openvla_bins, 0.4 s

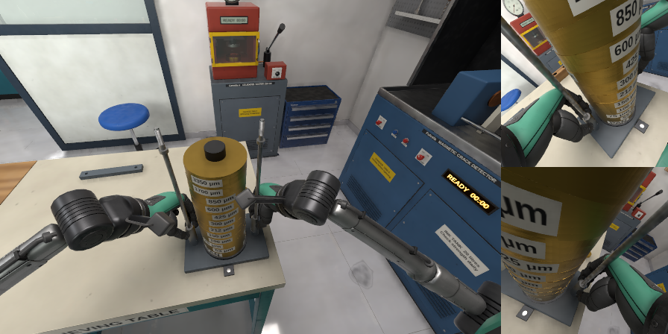R 16 125 497, -24 76 60, -20 -65 74, 12, tips 14 32 123, 23 61 125, 5 57 126, -10 43 56, -22 42 51. L -142 139 471, 22 73 65, -23 69 -69, 12, tips 15 -33 125, 25 -61 126, 6 -58 125, -10 -43 56, -22 -42 51. Base. Camera 1310, 2 -73 -68

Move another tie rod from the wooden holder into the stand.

128 132 130 128 122 135 35 126 116 132 130 139 132 127 133 130 128 128 128 128 128 128 128 131 130 126 127 117 35 125 143 133 130 117 132 128 126 128 128 128 128 128 128 128 128 128 128
